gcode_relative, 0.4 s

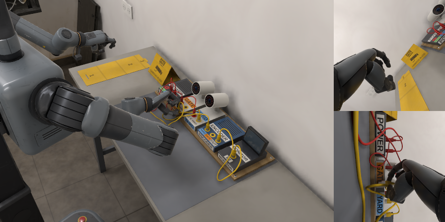R 597 -135 55, 48 -75 -45, 86 32 39, 1, tips 16 33 108, 25 55 110, 6 45 63, -14 43 56. L 545 282 195, 56 14 -82, -80 34 -49, 12, tips 18 -26 107, 26 -66 109, 6 -44 75, -13 -41 66. Base. Camera -178 -808 927, 54 53 -65, 70 -71 1

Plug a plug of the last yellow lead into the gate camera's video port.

T1 G91 G1 X-3.6 Y-13.8 Z3.1 A0.0 B0.0 C0.0 S0.1
